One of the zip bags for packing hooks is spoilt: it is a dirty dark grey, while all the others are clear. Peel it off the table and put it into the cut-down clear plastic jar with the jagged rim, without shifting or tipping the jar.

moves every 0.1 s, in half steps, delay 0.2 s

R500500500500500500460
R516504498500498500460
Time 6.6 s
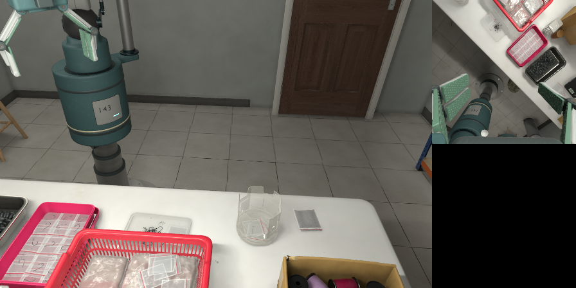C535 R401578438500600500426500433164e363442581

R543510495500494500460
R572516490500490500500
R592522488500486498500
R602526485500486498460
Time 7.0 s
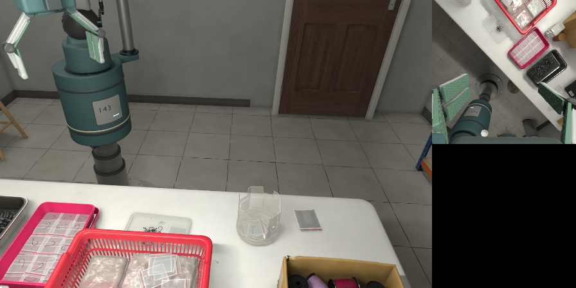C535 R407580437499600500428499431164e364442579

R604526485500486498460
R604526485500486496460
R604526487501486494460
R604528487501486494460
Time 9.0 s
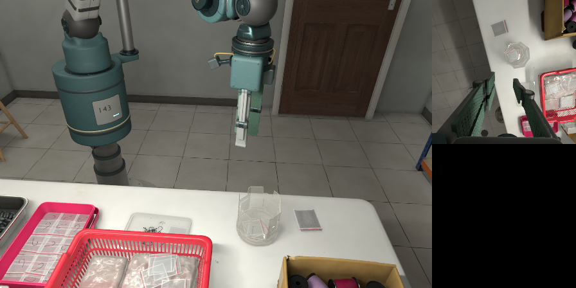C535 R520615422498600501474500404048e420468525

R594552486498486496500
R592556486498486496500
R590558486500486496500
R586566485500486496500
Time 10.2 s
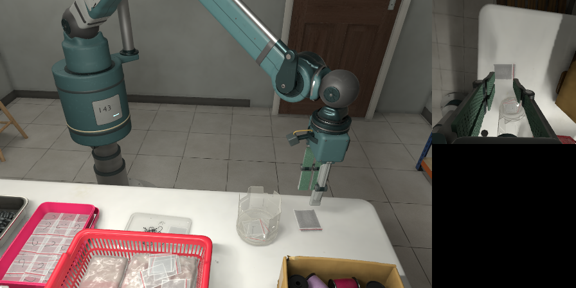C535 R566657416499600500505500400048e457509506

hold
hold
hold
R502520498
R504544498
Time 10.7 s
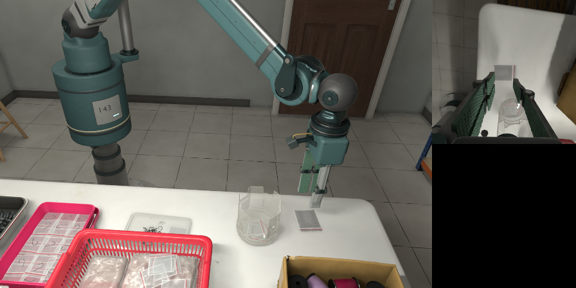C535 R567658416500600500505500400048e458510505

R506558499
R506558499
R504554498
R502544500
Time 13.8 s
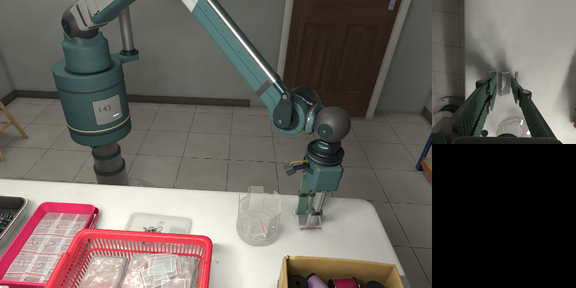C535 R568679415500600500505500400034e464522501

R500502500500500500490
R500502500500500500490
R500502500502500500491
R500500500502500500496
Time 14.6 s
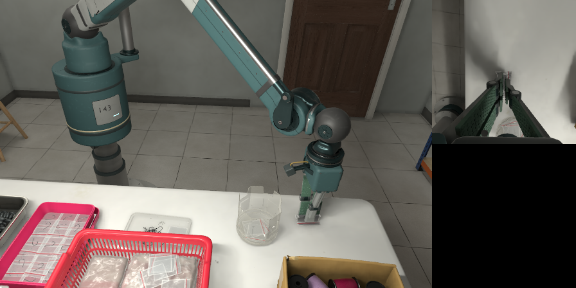C535 R568679415500600500505500400003e464522501

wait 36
R500490500
R500480500
R500474500
R500470500
R500452500
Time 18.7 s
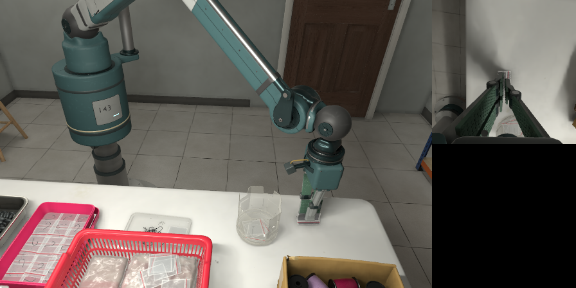C535 R568677415500600500505500400003e463521501

R500430500
R498414500
R496404500
R486400497
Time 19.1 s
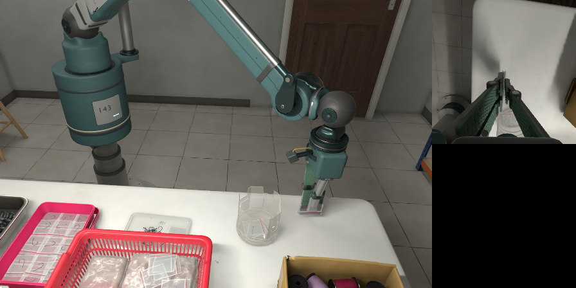C535 R568666415500600500505500400003e461515503

R473404491
R451416485
R432434479
R414456473
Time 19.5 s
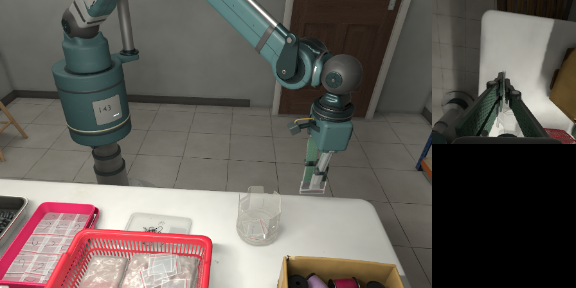C535 R565645414500600500505500400003e454503507

R406478472
R405494472
R408504472
R426508478
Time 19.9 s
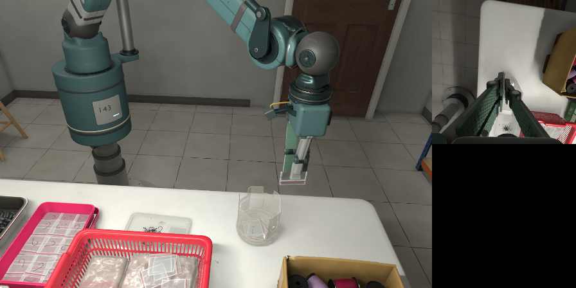C535 R547634409501600500505500400003e442491508

R445506484
R471504491
hold
R500502500
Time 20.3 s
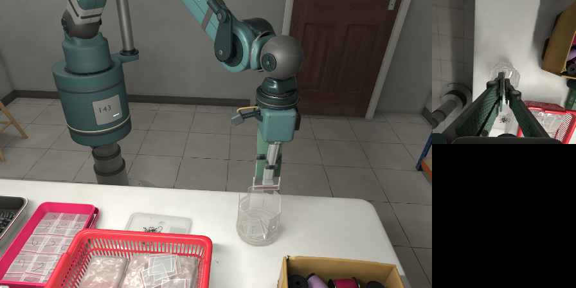C535 R531635404501600500505500400003e434486507

hold
R500500500
hold
R500504500
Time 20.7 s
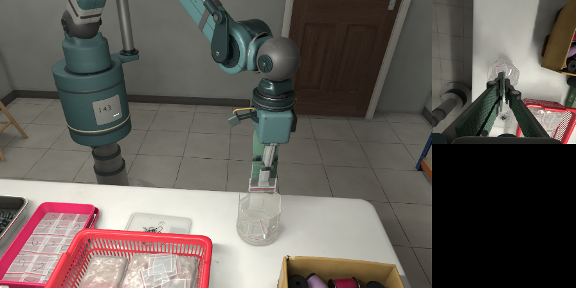C535 R530635404500600500505500400003e434486507

R500526500
R500552502
R500570502
R500572502
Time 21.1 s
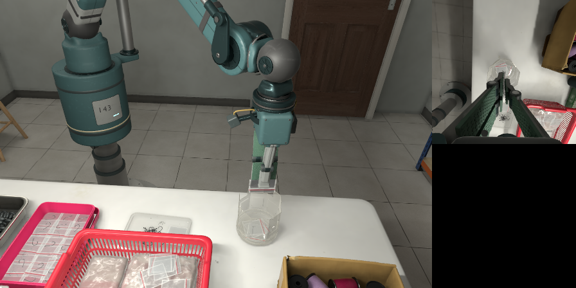C535 R529637404500600500505500400003e434487506

R500574500
R500574500
R500572500
R500566500
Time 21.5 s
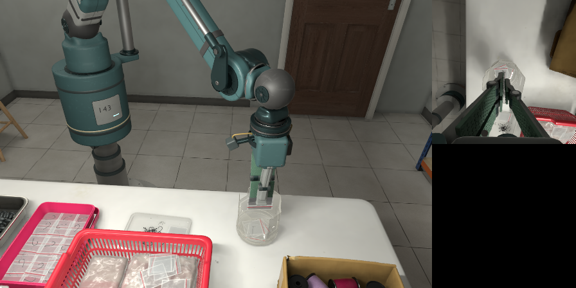C535 R529654404500600500505500400003e439494502

R500552500
R500536500
R500518500
hold
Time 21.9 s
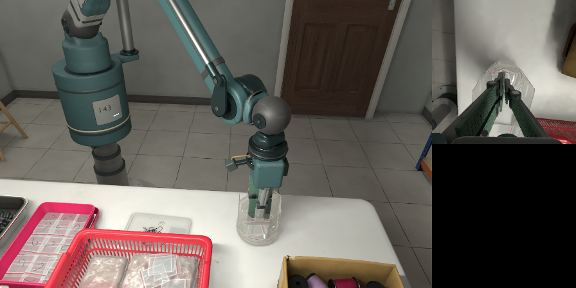C535 R530668404500600500505500400003e443501497

hold
R500500500
R500500500500500500517
hold
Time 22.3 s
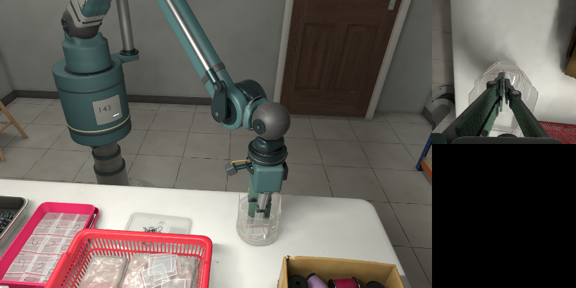C535 R529670404500600500505500400003e443503497

hold
hold
hold
hold
R500496500
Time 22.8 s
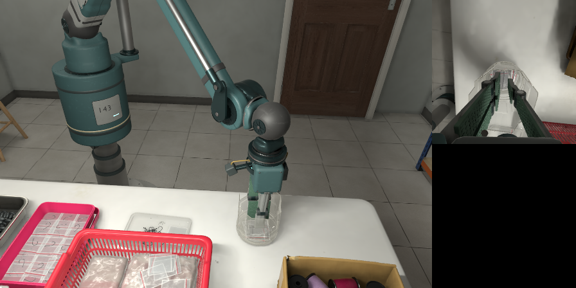C535 R530670404500600500505500400020e443503497

R500472500
R500442500
R500420500
R500408500
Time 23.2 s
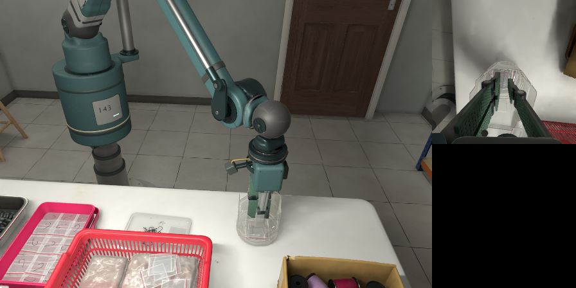C535 R530668404500600500505500400020e443501497

R500402500
R500402500
R500404500
R500406500
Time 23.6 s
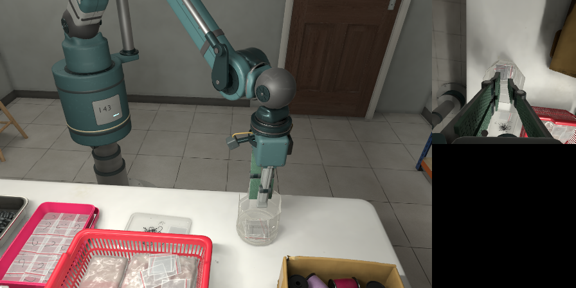C535 R530648404500600500505500400020e437492503

R500420500
R500440500
R500468500
hold
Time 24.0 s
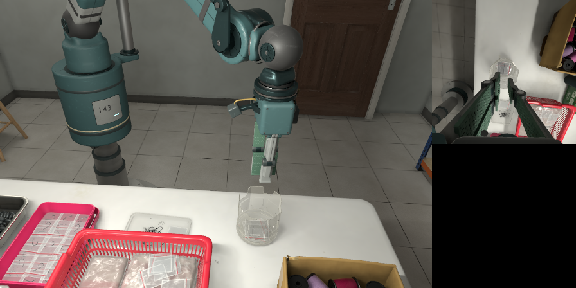C535 R529628404500600500505500400020e432484509

R500500500
hold
hold
hold
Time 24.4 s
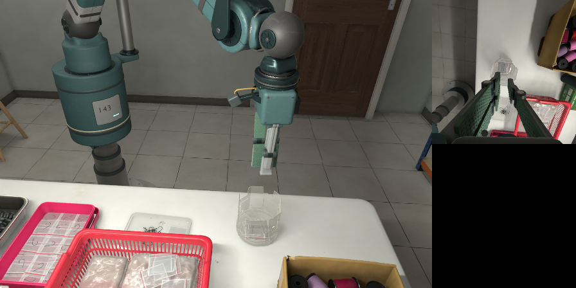C535 R529624404500600500505500400020e431482510

hold
hold
hold
hold
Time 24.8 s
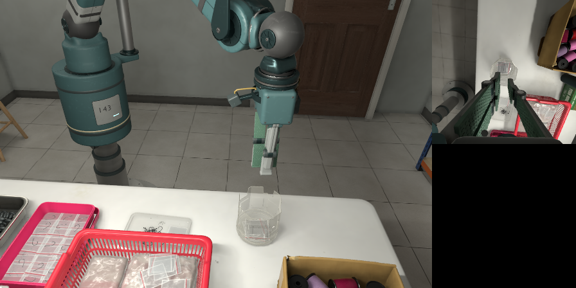C535 R529624404500600500505500400020e431482510

hold
hold
hold
hold
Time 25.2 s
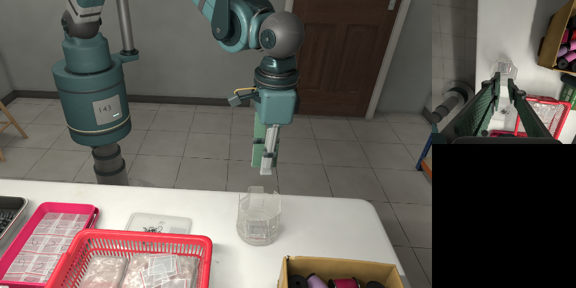C535 R529624404500600500505500400020e431482510

done
